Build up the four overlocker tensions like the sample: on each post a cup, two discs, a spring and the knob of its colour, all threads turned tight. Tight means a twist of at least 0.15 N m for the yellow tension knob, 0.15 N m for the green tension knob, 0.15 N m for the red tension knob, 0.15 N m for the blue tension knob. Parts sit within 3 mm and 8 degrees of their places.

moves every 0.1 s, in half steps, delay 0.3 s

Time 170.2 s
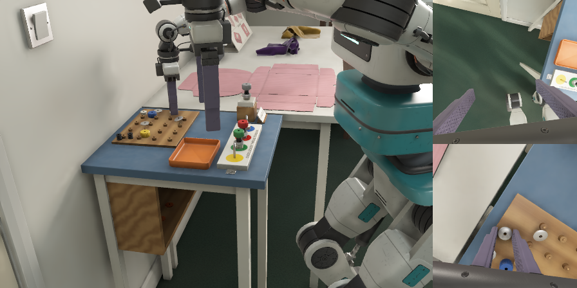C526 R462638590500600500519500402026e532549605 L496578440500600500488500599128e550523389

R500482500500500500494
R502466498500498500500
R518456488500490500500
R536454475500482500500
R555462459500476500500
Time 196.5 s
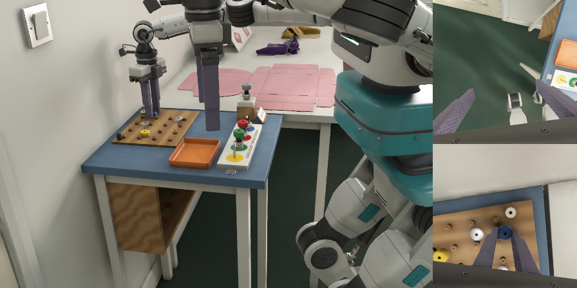C526 R445635583500600500552500586028e519555584 L496578440500600500488500599128e550523389

R581476467498474498500e549464569
R591486461500470498500
R595490458500470498500
R595494460498470496500
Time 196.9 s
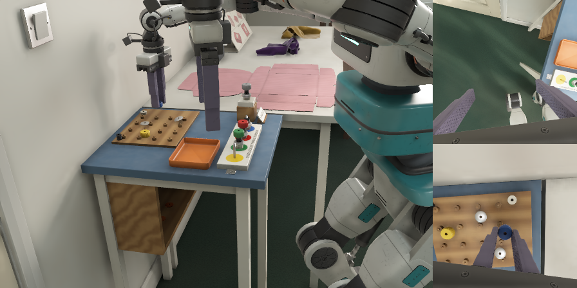C526 R453626579499600501541500591028e526547597 L496578440500600500488500599128e550523389

R595494458498470496500
R595492458500470498500
R595492458500468498500
R593492456500468498500e528492520
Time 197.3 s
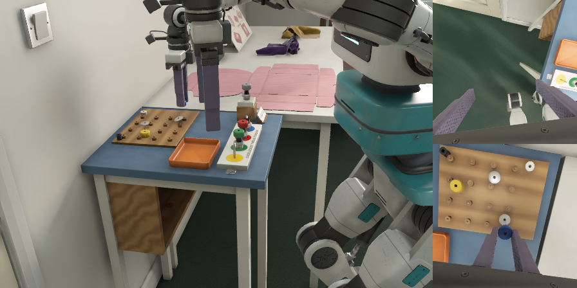C526 R476623570499600500517500599028e540543612 L496578440500600500488500599128e550523389

R593490454500470498500
R591490453500470496500
R587490453500470496500
R577496457500470498500
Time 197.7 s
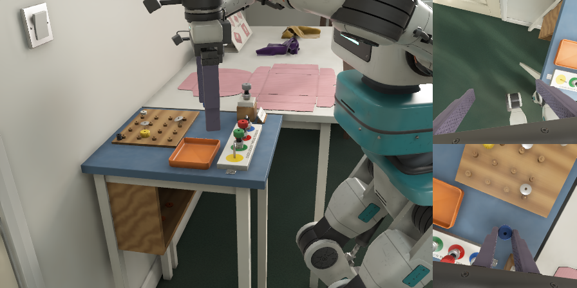C526 R497621561498600500493499600028e547542617 L496578440500600500488500599128e550523389

R567502463498470498500
R548510473498474498500
R528516484500478498500
R514514492500486498500
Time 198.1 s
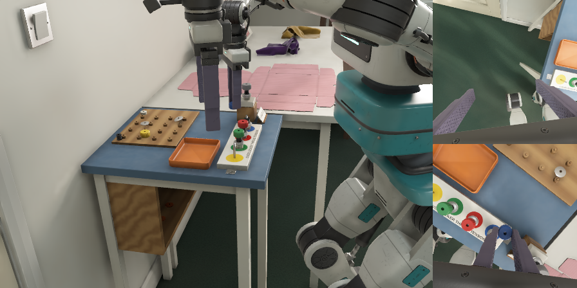C526 R513619552499600501474499596028e548542618 L496578440500600500488500599128e550523389

hold
R500500500
hold
hold
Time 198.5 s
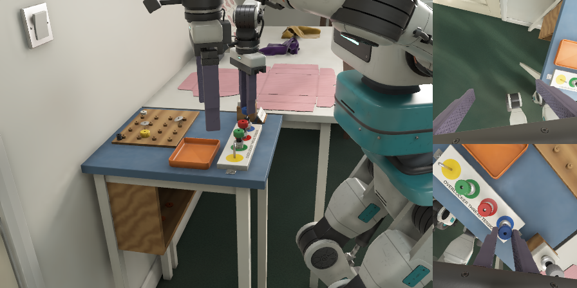C526 R521622548500600500458500591028e547542617 L496578440500600500488500599128e550523389

R498500500
R498502502
R498504502
R500506500
R500508500
R500510500
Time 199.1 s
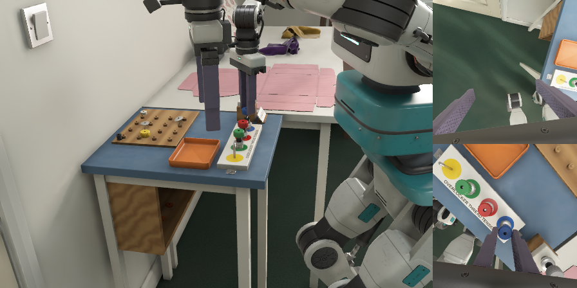C526 R521622548500600500458500591028e547543617 L496578440500600500488500599128e550523389

R500510500
R500510500
hold
hold
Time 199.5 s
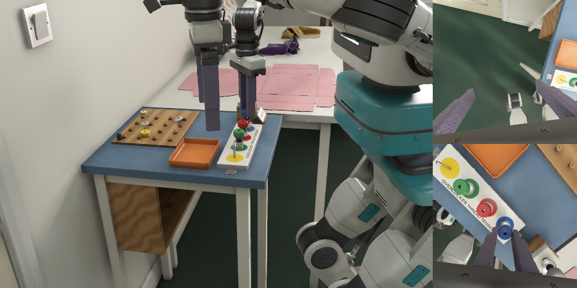C526 R521624548500600500458500591028e547543617 L496578440500600500488500599128e550523389

R500506498500544500500e498494498
R500506498500588500500
R498506498500604500500
R498506498500606500500
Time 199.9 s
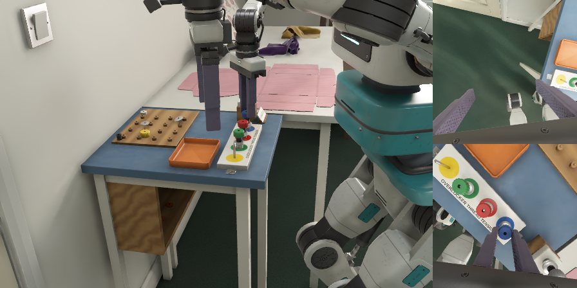C526 R521625548500600500458500591028e547544617 L496578440500600500488500599128e550523389

R498506498500606500500e496494496
R498506498500606500500
R496506498500606500500
R496506498500606500500
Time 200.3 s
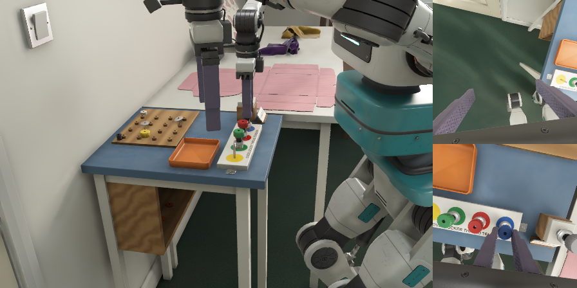C526 R521625547500600500529500596028e546543617 L496578440500600500488500599128e550523389

R496506500500606500500e496500496
R496506500498606500500
R496506500500606500500
R496506502500606500500e500498500
